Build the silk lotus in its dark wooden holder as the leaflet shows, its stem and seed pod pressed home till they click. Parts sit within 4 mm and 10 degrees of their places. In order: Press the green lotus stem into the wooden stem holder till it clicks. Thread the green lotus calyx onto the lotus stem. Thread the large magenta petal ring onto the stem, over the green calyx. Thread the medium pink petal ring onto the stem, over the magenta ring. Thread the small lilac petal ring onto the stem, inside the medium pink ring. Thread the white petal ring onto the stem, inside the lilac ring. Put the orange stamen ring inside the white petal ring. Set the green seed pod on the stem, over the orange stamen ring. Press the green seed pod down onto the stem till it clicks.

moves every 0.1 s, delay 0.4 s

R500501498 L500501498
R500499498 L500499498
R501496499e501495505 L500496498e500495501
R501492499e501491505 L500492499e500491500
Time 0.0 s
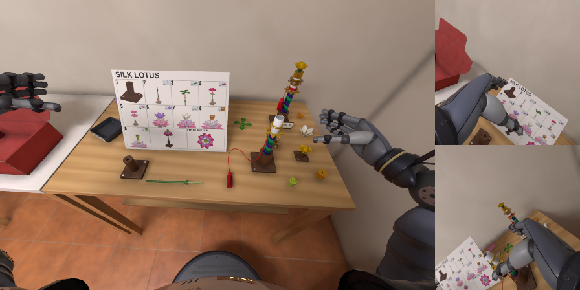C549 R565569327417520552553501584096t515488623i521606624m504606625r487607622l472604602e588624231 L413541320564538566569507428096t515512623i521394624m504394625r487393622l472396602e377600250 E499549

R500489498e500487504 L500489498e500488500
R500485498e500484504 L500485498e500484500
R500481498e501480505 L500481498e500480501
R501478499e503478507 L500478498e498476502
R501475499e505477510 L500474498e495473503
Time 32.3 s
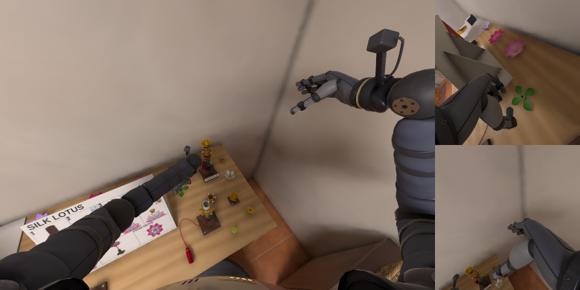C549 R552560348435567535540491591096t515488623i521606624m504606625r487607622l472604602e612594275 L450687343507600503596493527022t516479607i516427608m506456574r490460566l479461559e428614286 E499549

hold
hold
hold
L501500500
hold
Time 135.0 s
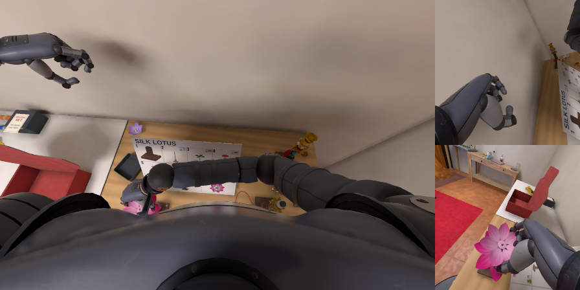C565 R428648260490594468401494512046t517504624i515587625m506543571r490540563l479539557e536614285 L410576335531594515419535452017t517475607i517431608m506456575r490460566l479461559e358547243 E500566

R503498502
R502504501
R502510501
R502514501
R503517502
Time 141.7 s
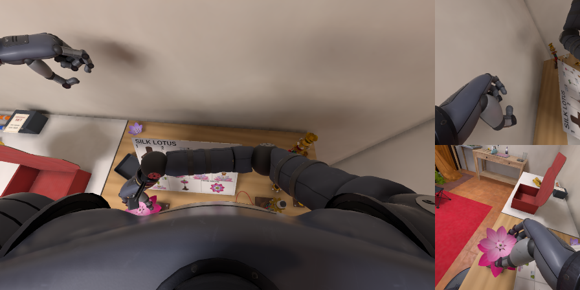C565 R430645261502590455401507509040t517509627i516583628m506545563r490541557l478542551e532609290 L410576335531594515419535452017t517475607i517431608m506456575r490460566l479461559e358547243 E500566

R501500499503500499500t500496499m500500502r500500502l501499501
R500499499i500503499m500499503r500499503l501499502e498496504
R499499499502500499500m500499504r500499503l500499503e497494507
R500500499502500499500i500503498m500499510r500498508l500498508e497496505
Rt500502499i500499499
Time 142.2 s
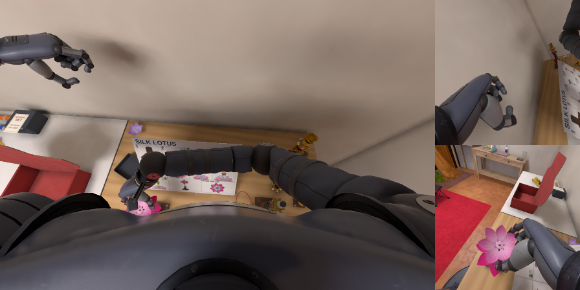C565 R430644261503591458401507509049t515504625i515591627m506545563r490543556l478542551e532609290 L410576335531594515419535452017t517475607i517431608m506456575r490460566l479461559e358547243 E500566

R500500500501500500500i500497499
Rt500503499i500494500
Rt500505500i500494500
Rt500506500i500494500
Rt500506500i500494500
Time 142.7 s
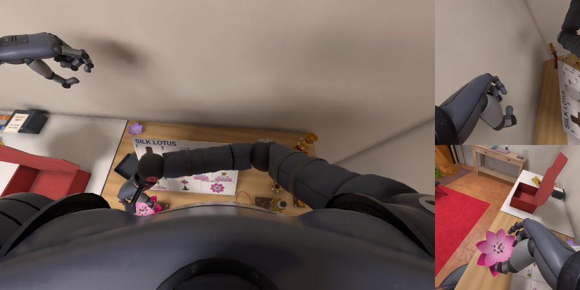C565 R430644261504592461401508509050t515503625i515592625m506543574r490540565l479539559e531607292 L410576335531594515419535452017t517475607i517431608m506456575r490460566l479461559e358547243 E500566

Rt500505500i500494500
Rt500504500i500494500
Rt500504500i500495500
Rt500503500i500495500
Rt500503500i500495500
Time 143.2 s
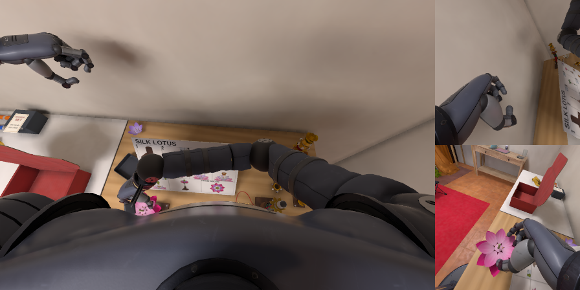C565 R430644261504592461401508509038t515510624i515583625m506544574r490540566l479539560e531607292 L410576335531594515419535452017t517475607i517431608m506456575r490460566l479461559e358547243 E500566

Rt500504500i500496500
Rt500504500i500496500
Rt500504500i500496500
Rt500504500i500496500
Rt500504500i500496500
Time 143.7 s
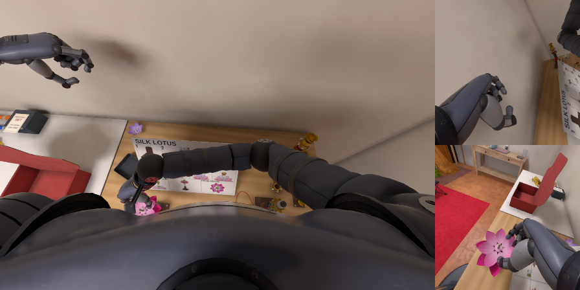C565 R430644261504592461401508509028t515516624i515574625m506544574r490540566l479539560e531607292 L410576335531594515419535452017t517475607i517431608m506456575r490460566l479461559e358547243 E500566

Rt500504500i500496500
Rt500504500i500496500
Rt500504500i500496500
Rt500504500i500496500
Rt500504500i500496500
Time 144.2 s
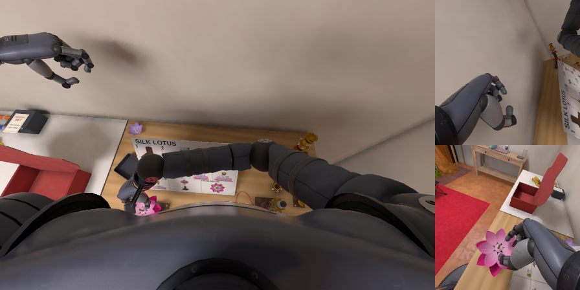C565 R430644261504592461401508509020t515522624i516569625m506543574r490540566l479539560e531607292 L410576335531594515419535452017t517475607i517431608m506456575r490460566l479461559e358547243 E500566

Rt500504500i500496500
Rt500504500i500495500
Rt500504500i500495500
Rt499504500i500495500
Rt500504500i501495500
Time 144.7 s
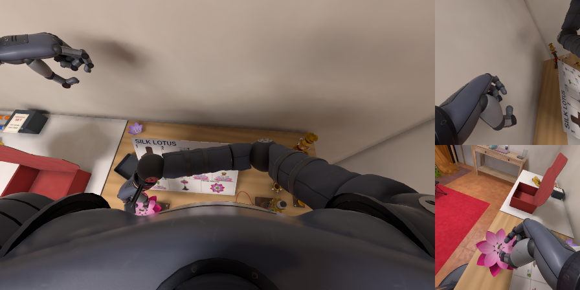C565 R430644261504592461401508509011t515528624i516563625m506544574r490540566l479539560e531607292 L410576335531594515419535452017t517475607i517431608m506456575r490460566l479461559e358547243 E500566

Rt500504500i501495500
Rt500504500i501495500
Rt500504500i500496500
Rt500505500
Rt500505500 Lt501503505i499496507
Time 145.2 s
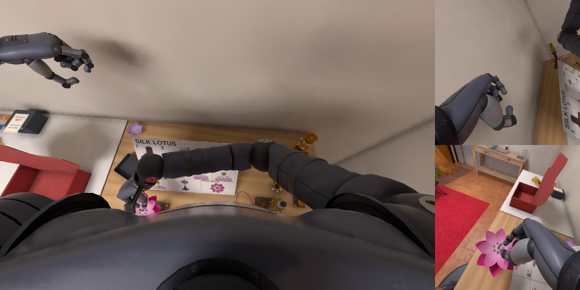C565 R430644261504592461401508509001t515534624i516555626m506544574r490540566l479539560e531607292 L410576335531594515419535452017t517475607i517431608m506456575r490460566l479461559e358547243 E500566

Rt500505500 Lt501513514i498484515
Rt500503499i501496499m500500499l500500499 Lt501526516i498471515
Rt500504499i501495499m500500498r500500498l500500498 Lt499530510i500473508
Rm500500497l501500498 Lt499522503i501484501
Rt500504499m500500497r500500498l501501498 Lt498511499i501493498
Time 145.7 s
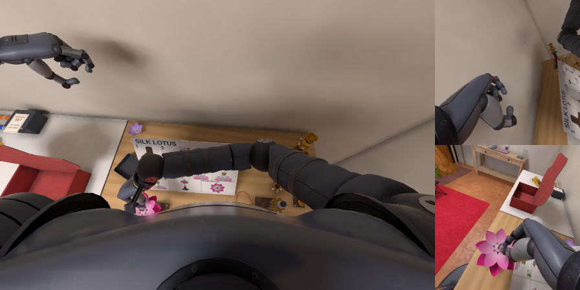C565 R430644261504592461401508509000t515539625i517552626m506544574r490540566l479539560e531607292 L410576335531594515419535452021t518478610i516428613m506456575r490460566l479461559e358547243 E500566

Rr500501498l500501498 Lt498504499
hold
Rm500500499l500500499
R500498501t500502499i500497499 L500502500500499500500t500490501i500505500
R501494503t500493500i499507501m500500501r500500501l500500501 L499508502499497499500t500488501i500510500
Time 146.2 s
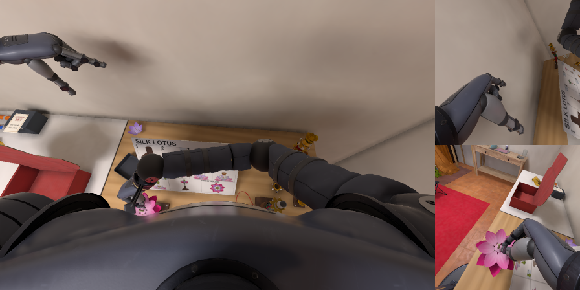C565 R430644261504592461401508509000t515540625i517551626m506544571r490540564l479539557e531607292 L410576335531594515419535452069t516511623i515397625m506456575r490460566l479461559e358547243 E500566

R502488506t500480500i498522501m500500503r499500502l500500502 L496518505498494499500t500493501
R504480511500501499500t500474500i498528500m500500504l500499503 L493532509496490498500t500495500i500501499
R508472515499502498500i499522499m500500502r500500502 L491543512495487497500t500497500
R517466518498504497500m500500501e511485519 L490548513495485497500t500485501i500511501m500500498r500500499l500500499
R526463518496507496500m500500501r500499501e518477528 L489549514495484497500t500499500i500501500m500500499r499500500l500500501
R531461517496508495500e522472531 L490549514495484497500t500485500i500514500m500500498r500500499l500500499
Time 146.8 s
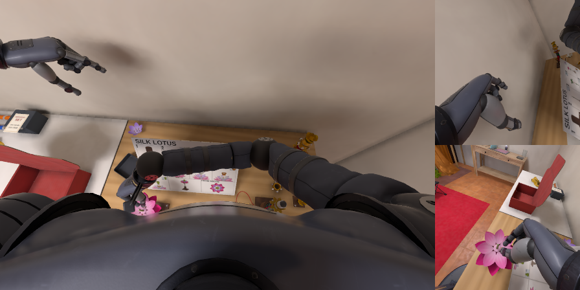C565 R430641262503592461401508509004t515532625i516559627m506544571r490541563l478540557e531606294 L409580336531594515422535448054t515502624i516409626m506456575r490460566l479461559e358547242 E500566

R533460517496508494500e522475525 L491549513495484496500t500505499i500496499m500500501r500500501l500500501
R533460517495508494500e521480518 L490547511495484496500
R532461516495509494500 L489545509495483496500
R532462516495508494500 L489542506496483496500
R534462516495507494500 L490541504496483495500
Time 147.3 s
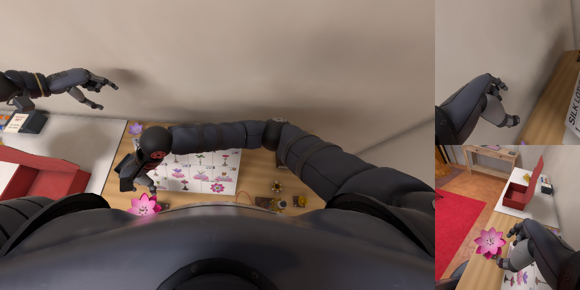C565 R441623271505590457403514519035t515512625i515581626m506544574r490540566l478539559e539595306 L404606344533593514442532425042t515492625i515414626m506456573r490460565l479461559e358547246 E500566

R536464516495507496500 L491538504496483495500
R538467517495506498500 L489536503496483495500
R541470517495504500500 L486533505497483496500
R542473516496503502500 L482528507498483498500
R540478514496502504500 L479522508498484501500
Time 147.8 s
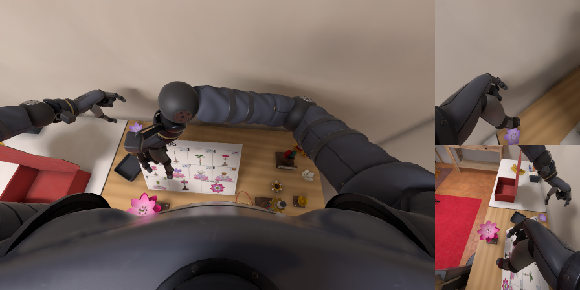C565 R459601280507585448409527532035t515512625i515581626m506544574r490540566l478539559e551585314 L398631348537591517472528408050t515497624i515409625m506456574r490460566l479461560e359548256 E500566

R537482512497501505500 L479517509498486502500
R537484511497500505500 L484518508497487502500
R538486511498500505500 L491522504494489503500
R539487511499500506500 L493527501492489503500e509534492
R544488511500501506500 L492529501492487501500e511532497
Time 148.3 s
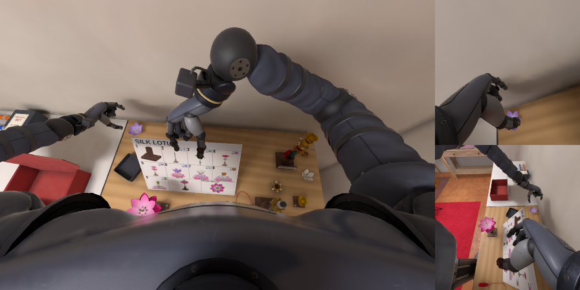C565 R481585289500581442411527538035t515512625i515581626m506544574r490540566l478539559e572581314 L389648352536591523503523403050t515497624i515409625m506456574r490460566l479461560e361559258 E500566

R549488510502502506500 L491530502493485499500
R552490509504502505500 L488530501494484498500
R553492507505503505500 L484528503496483497500
R553494505507504504500 L482527503497483496500
R553496504509505503500 L484524503497485497500
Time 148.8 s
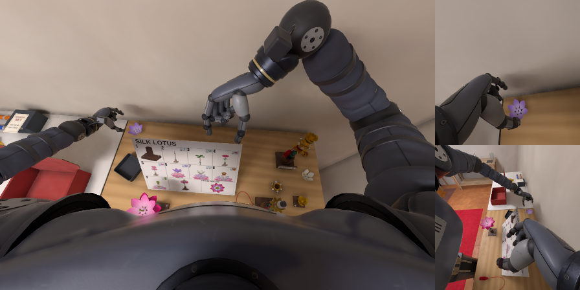C565 R502577295490579440409518539035t515512625i515581626m506544574r490540566l478539559e595580304 L383661354528594519525512404050t515497624i515409625m506456574r490460566l479461560e365575255 E500566

R552498502510505502500 L488517502498489498500
R550498502510504502500e534475437 L493510502499493499500
R543498502508504502500e524474444 L496505501500496500500
R534499502507503501500e513487458
R530499502506502501500e501512474 L499501500500500500500
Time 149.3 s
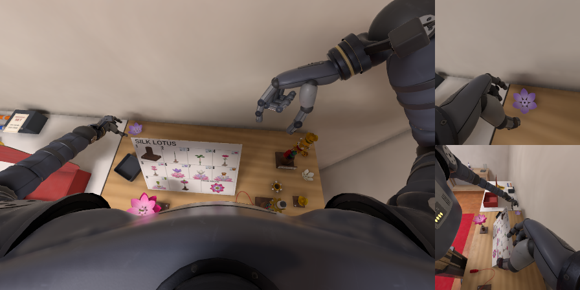C565 R531573299478585452412504547035t515512625i515581626m506544574r490540566l478539559e621575278 L375677355528594519553501415050t515497624i515409625m506456574r490460566l479461560e373590257 E500566

R527499502505502501500e494527484
R523500502504503501500e492525489 L500500501
R516501501502502500500e494516494
Re498506498
hold
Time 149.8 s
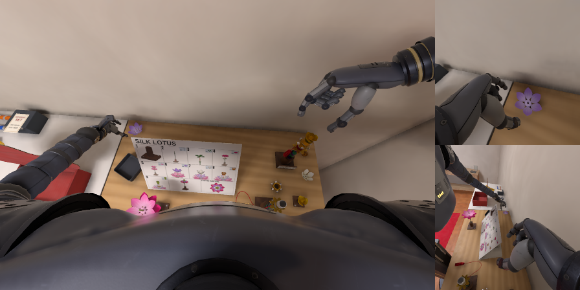C565 R553572301472590468415493553035t515512625i515581626m506544574r490540566l478539559e632568251 L373680356528594520559500419050t515497624i515409625m506456574r490460566l479461560e375593258 E500566

hold
hold
hold
hold
L501499500
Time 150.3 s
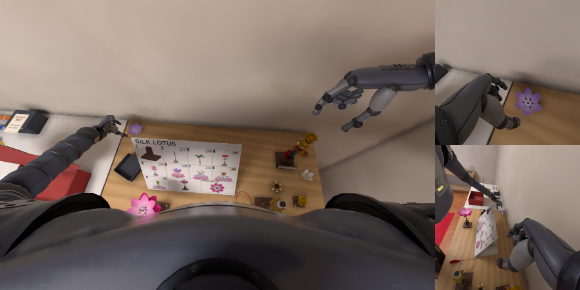C565 R560573301471591472417490555035t515512625i515581626m506544574r490540566l478539559e629576248 L373680356528594520559500419050t515497624i515409625m506456574r490460566l479461560e375593258 E500566

hold
hold
hold
L504502502
L508505505
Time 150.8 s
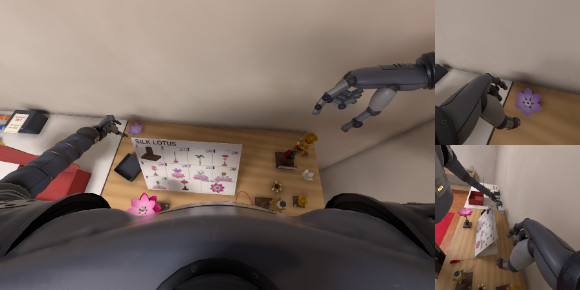C565 R560573301471591472417490555035t515512625i515581626m506544574r490540566l478539559e629576248 L373680356528594520559500419050t515497624i515409625m506456574r490460566l479461560e375593258 E500566

L514509510
L518512514
L517515513
L512516510
L507516504
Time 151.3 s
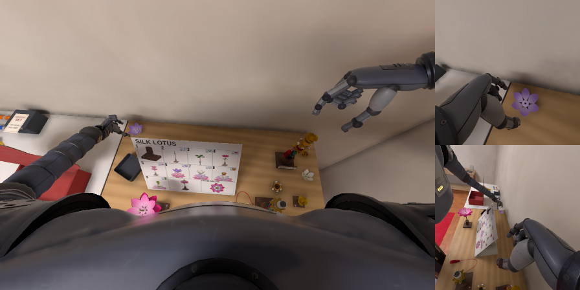C565 R560573302471591472417490555035t515512625i515581626m506544574r490540566l478539559e630576248 L375682357528594520559500419050t515497624i515409625m506456574r490460566l479461560e376594259 E500566

L503515501
L500511500
L499507500
hold
hold
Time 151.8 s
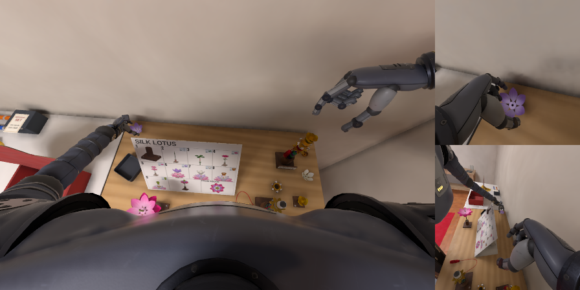C565 R560573301471591472417490555035t515512625i515581626m506544574r490540566l478539559e629576248 L382690362528594520559500419050t515497624i515409625m506456574r490460566l479461560e385601265 E500566

hold
L500500500
Lt500495500i500504500
Lt500494500i500505500
Lt500494500i500505500
Lt500495500i500505500
Lt500495500i500505500
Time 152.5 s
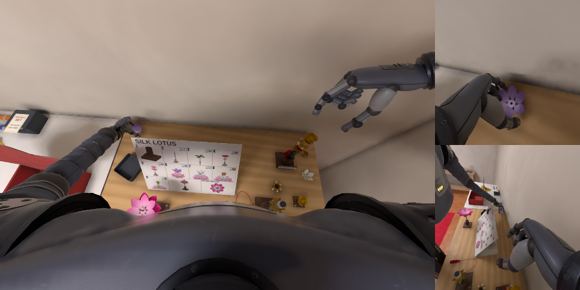C565 R560573302471591472417490555035t515512625i515581626m506544574r490540566l478539559e629576248 L382693362528594520559500419050t515497624i515409625m506456574r490460566l479461560e387603266 E500566

Lt500495500i500505500
Lt500499500i500502500m500500499r500500499l500500499
Lr500500498
Li500501500m500500498l500500498
L500498500
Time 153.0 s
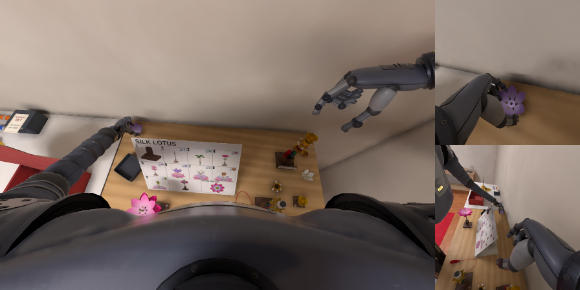C565 R560573301471591472417490555035t515512625i515581626m506544574r490540566l478539559e629576248 L382693362528594520559500419039t515490624i515416625m506456574r490460566l479461560e387603266 E500566

L500496500t500498500i500502500r500500499
L500492499
L500488499m500500499
L500482500
L500479500
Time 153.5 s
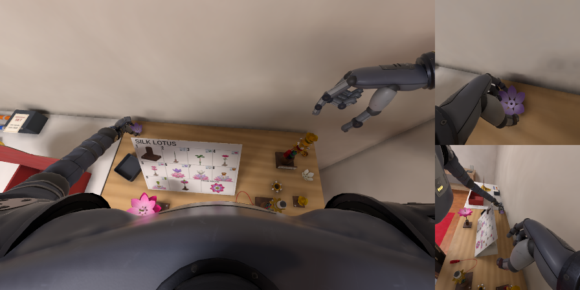C565 R560573301471591472417490555035t515512625i515581626m506544574r490540566l478539559e629576248 L382692362528594520559500419039t515490624i515417625m506456573r490460564l478460558e387603266 E500566

L500482500
L500489500
L501495500
L500498500
Lt500498500
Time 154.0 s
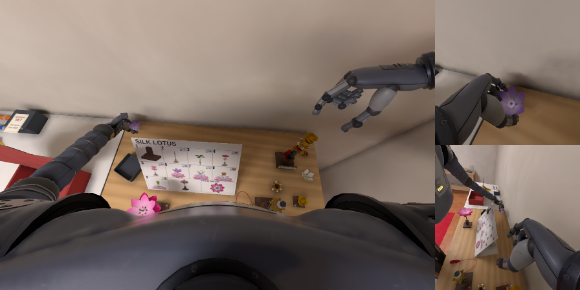C565 R560573301471591472417490555035t515512625i515581626m506544574r490540566l478539559e630576248 L382684362528594520559500419039t515490624i515417625m506456571r490460564l478461558e383600263 E500566

hold
L500499500
L503493499500501502500
L507485497500501504500t500498500
L514474495501501507500
L519463493501502509500e490493485
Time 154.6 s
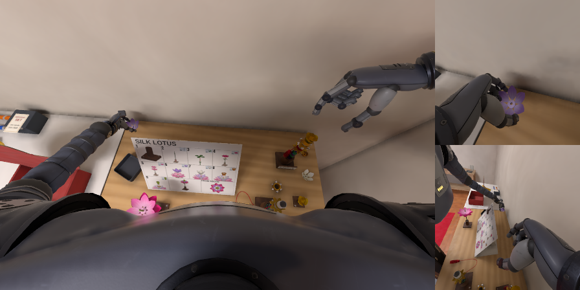C565 R560573301471591472417490555035t515512625i515581626m506544574r490540566l478539559e630576248 L382681362528594520559500419039t515490624i515417625m506456571r490460564l478461558e381599262 E500566

L522456492501502511500e488489488
L523454492501502511500
L523454492500504509500
L522454491499505508500
L521454490497506506500
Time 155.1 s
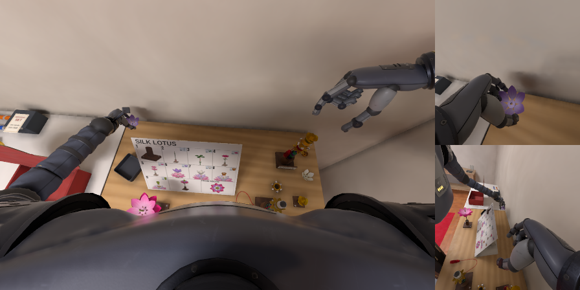C565 R560573301471591472417490555035t515512625i515581626m506544574r490540566l478539559e630576248 L389668360516596521556508418038t515490624i515417625m506456571r490460564l478461558e378597256 E500566

L520454489495508503500t500498500
L518453489493509500500
L517454488492510498500e485469508
L517454487490512497500i500502500
L516454487489513495500
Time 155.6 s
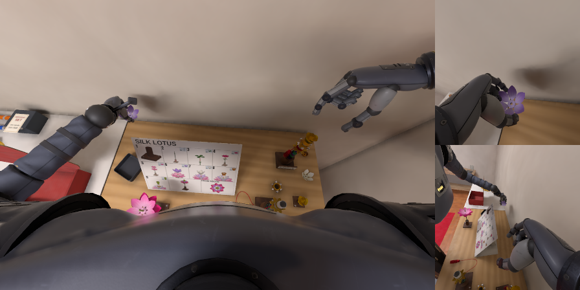C565 R560573301471591472417490555035t515512625i515581626m506544574r490540566l478539559e630576248 L400642355503598519547515413038t515490624i515417625m506456571r490460564l478461558e372590253 E500566

L515455487489512494500
L514458488489511494500
L511469491492509496500
L507481495495506497500
L503491499
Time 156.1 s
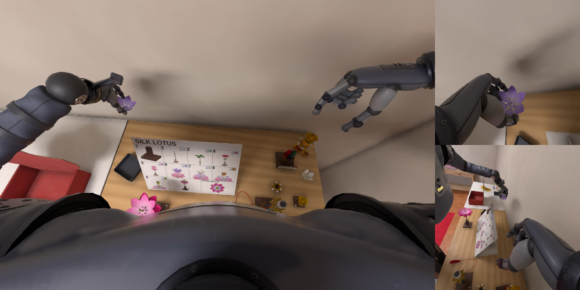C565 R560572301471591472417490555035t515512625i515581626m506544574r490540566l478539559e630575248 L410616347509600501529498404038t515490624i515417625m506456571r490460564l478461558e365574257 E500566

Lt500498500
L500500500
hold
B499500500
B493500505
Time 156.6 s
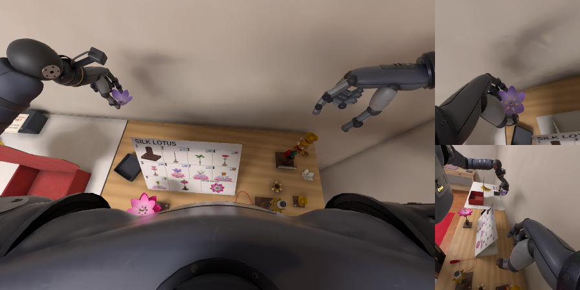C565 R560572301471591472417490555035t515512625i515581626m506544574r490540566l478539559e629575248 L414604343514598489517487402038t515489624i515417625m506456571r490460564l478461558e364569260 E500566

B482500512
R500499497 B469499521
R499498493501500500500 B457499529
R498497492 L498497492 B448498534
B442498538
B440498540
